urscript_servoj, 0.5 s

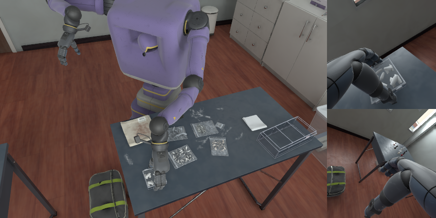R joints 112 68 -94 137 -115 79 -108, 450 -258 995, 0 0 -100, 100 0 0, 83, tips 17 -11 104, 26 92 107, 7 92 107. L joints 63 19 -29 49 9 -65 63, 735 360 803, 16 -13 -98, -68 -73 -1, 75, tips 17 4 106, 26 -86 106, 7 -86 106. Torso joints 276. Camera 1108 573 1585, -64 -31 -70, -45 89 2
servoj([1.9572, 1.1882, -1.6367, 2.3971, -2.0145, 1.3870, -1.8868]) # right
rq_move(0) # right
set_thumb([0.017, -0.011, 0.104]) # right
set_index([0.026, 0.092, 0.107]) # right
set_middle([0.007, 0.092, 0.107]) # right
servoj([1.0941, 0.3403, -0.5131, 0.8556, 0.1485, -1.1393, 1.1052]) # left
rq_move(24) # left
set_thumb([0.017, 0.004, 0.106]) # left
set_index([0.026, -0.086, 0.106]) # left
set_middle([0.007, -0.086, 0.106]) # left
set_torso([0.276])

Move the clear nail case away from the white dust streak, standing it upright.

servoj([1.1093, 0.3162, -0.5191, 0.7898, 0.1350, -1.0943, 1.1121]) # left
rq_move(69) # left
set_thumb([0.017, -0.008, 0.108]) # left
set_index([0.026, -0.076, 0.107]) # left
set_middle([0.007, -0.081, 0.107]) # left
